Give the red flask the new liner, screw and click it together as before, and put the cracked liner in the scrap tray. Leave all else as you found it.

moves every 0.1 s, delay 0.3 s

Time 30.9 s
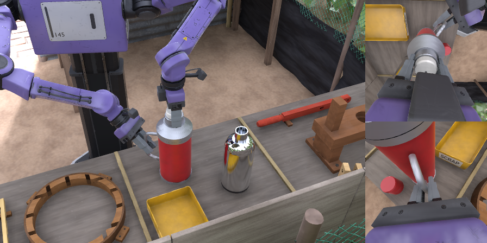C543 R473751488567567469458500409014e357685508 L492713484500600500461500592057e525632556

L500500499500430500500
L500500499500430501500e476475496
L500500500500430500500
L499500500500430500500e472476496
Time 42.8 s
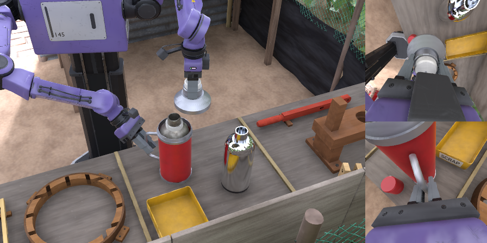C543 R473751488567567469458500409014e357685508 L510695497499600500496500400057e484598565

L520567515500509499500
L514570511500509500500
L510572509500509500500
L507572507500508500500
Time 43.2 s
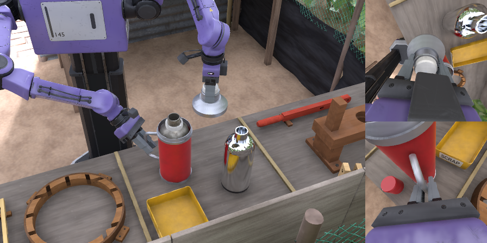C543 R473751488567567469458500409014e357685508 L522711505500600500486500401057e491602559

L504573505500508499500
L502570503499508499500
L501566501499507500500
L500556501499506500500
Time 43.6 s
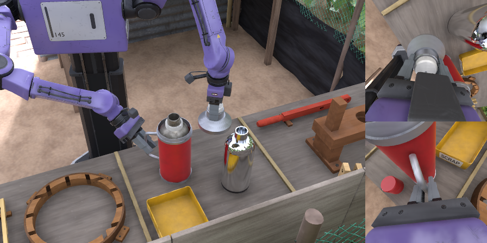C543 R473751488567567469458500409014e357685508 L526734508500600500477500403057e500613548

L499542500
L499527500499503500500
hold
hold
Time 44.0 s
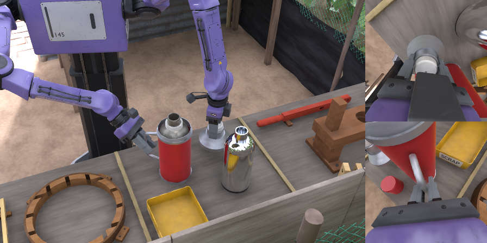C543 R473751488568567469459500409014e357685508 L527755509500600500470500405057e507625539

hold
hold
L499505499
L499509499
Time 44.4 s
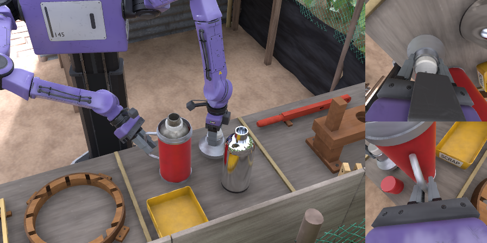C543 R473751488568567469458500409014e357685508 L526760509500600499468500405057e508628538

L499514499
L499515499
L499513500
hold
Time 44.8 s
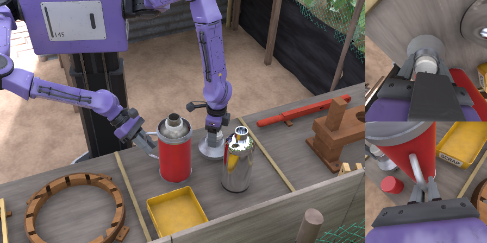C543 R473751488567567469458500409014e357685508 L526762508500600500468500405057e509630537

hold
hold
hold
L500501500500500500529
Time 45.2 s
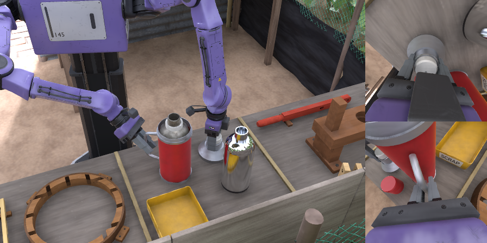C543 R473751488567567469458500409014e357685508 L526765508500600499468499405057e509632535

hold
hold
hold
hold
hold
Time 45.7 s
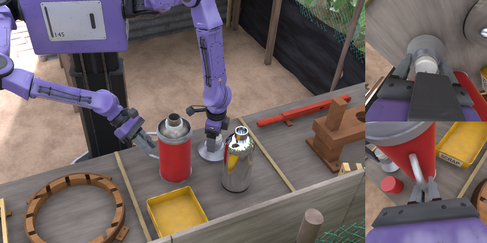C543 R473751488567567469458500409014e357685508 L526765508500600500468499405086e510632535

L500494500
L500486500
L500472500
L500459500
L499446500e486461526
L498438499e483457531
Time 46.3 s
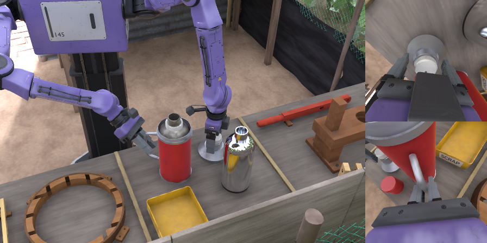C543 R473751488567567469458500409014e357685508 L526763508500600499468499405086e509630537

L497434498501500500500e479457534
L495432497
L492432494
L488433491501500500492
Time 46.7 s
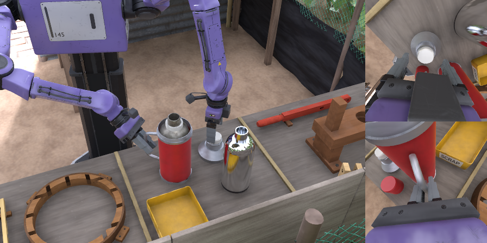C543 R473751488568567469458500409014e357685508 L526746508500600499468499405086e504616546

L482435487
L476439483
L467446477
L460455471
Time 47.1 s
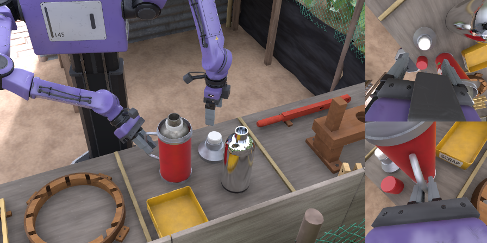C543 R473751488568567469458500409014e357685508 L523725506500600500468500405078e494605556

L453469466e474493497
L449481463
L449493463
L453500466
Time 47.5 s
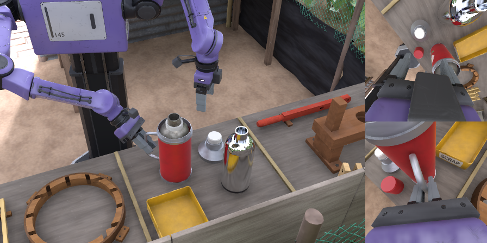C543 R473751488567567469458500409014e357685508 L513708499501600500468500405078e484601559

L462504474
L473504482
L485503490
hold
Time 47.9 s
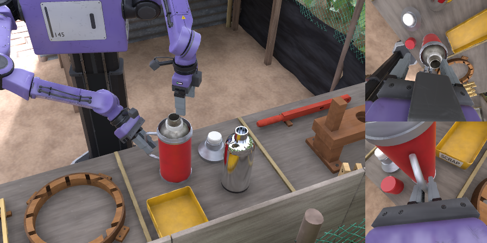C543 R473751488567567469458500409014e357685508 L497705488501600500468501405078e477602553

hold
hold
hold
L500504500
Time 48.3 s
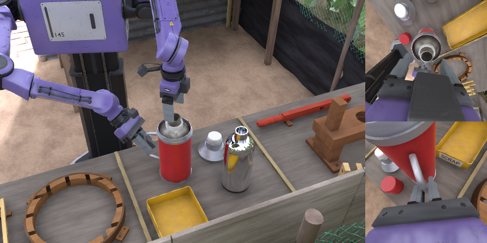C543 R473751488567567469458500409014e357685508 L492706484500600500468500405078e476602551

L500510499
L500519499
L500524499
L500524500
L499519500
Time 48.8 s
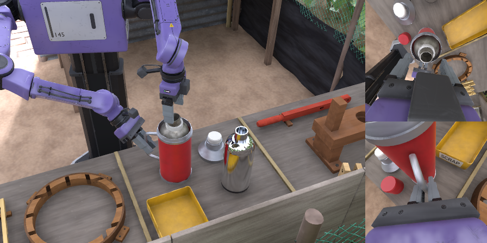C543 R473751488567567469458500409014e357685508 L492708484500600500468500405078e476603549

L499512501
L499507501
hold
hold
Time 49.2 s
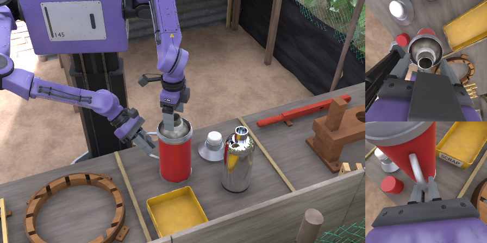C543 R473751488567567469458500409014e357685508 L492715484500600500468500405078e476605546

hold
L500500500500500500460
L500500500500500500460
L500500500500500500467
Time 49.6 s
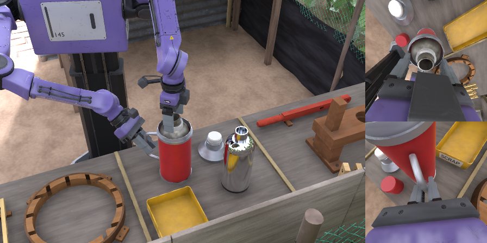C543 R473751488567567469458500409014e357685508 L491716484500600500468500405078e477606545

hold
hold
hold
L500493500
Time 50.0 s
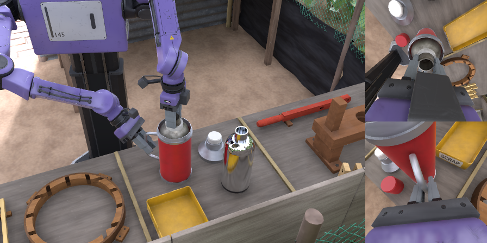C543 R473751488567567469458500409014e357685508 L492716484500600500468500405039e477606545

L500485500
L500470500
L500456500
L500441500499500500500
L500433500
L500428499
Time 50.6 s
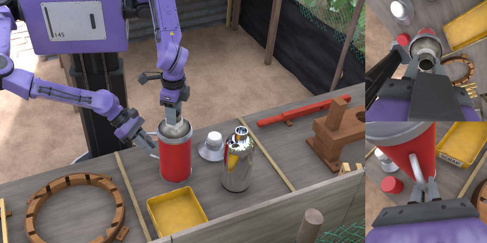C543 R473751488567567469459500409014e357685508 L492709484500600501468501405039e476603549

L500428500
L500427500
L500428500
L500434499e487495514
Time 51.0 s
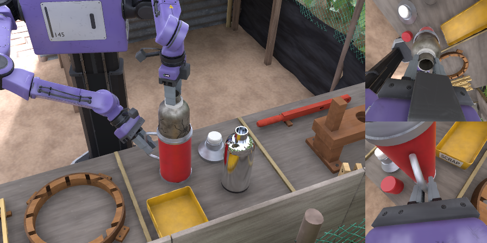C543 R473751488567567469458500409014e357685508 L492685484500600501468500405039e474599559

L500442497e481498505
L499455488e484502493
L499468476
L498482459
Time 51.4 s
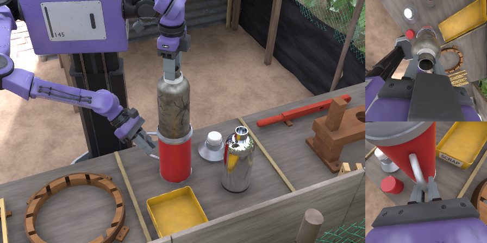C543 R473751488567567469458500409014e357685508 L492666484499600500468500405039e471597564

L499493444
L498502435
L498510432
L498522436
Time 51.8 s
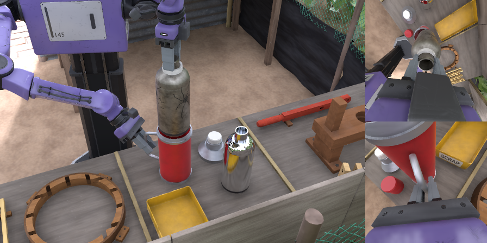C543 R473751488567567469458500409014e357685508 L491658473500600500468500405039e470600554

L498535442
L499548453
L499558464
L499564475
